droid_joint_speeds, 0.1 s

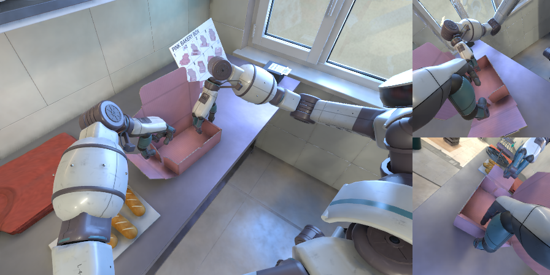R joints 90 24 -45 95 78 -93 -40, 732 -4 46, 1 -10 -100, -8 99 -10, 27, tips 22 25 153, 22 91 154, 8 54 93. L joints 105 60 -64 99 116 -73 -52, 707 243 117, -3 -11 -99, -7 99 -11, 22, tips 24 -27 135, 27 -86 135, 9 -54 92. Torso joints 290. Camera 238 505 738, 47 -49 -73, -69 -72 4

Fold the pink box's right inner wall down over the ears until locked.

[0.11, -0.08, -0.21, -0.02, -0.20, -0.15, 0.12, 0.77, 0.000, 0.000, 0.000, 0.000, 0.000, 0.000, -0.001, -0.006, -0.029, 0.09, 0.17, 0.12, -0.14, 0.20, -0.19, -0.24, 0.82, 0.000, -0.009, 0.000, 0.000, 0.000, 0.000, 0.000, 0.003, 0.011, 0.006]
